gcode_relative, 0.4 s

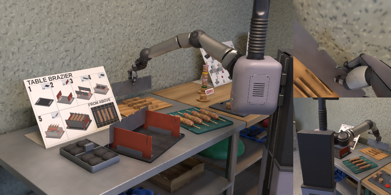R 589 -512 129, 0 0 -100, 72 -70 0, 0, tips 12 34 104, 21 42 106, 6 44 105, -8 36 47. Base. Camera 375 1358 641, 7 -95 -30, -100 -8 2

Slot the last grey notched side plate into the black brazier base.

G91 G1 X-42.3 Y74.5 Z18.6 A-0.6 B-0.4 C1.8 S0.0
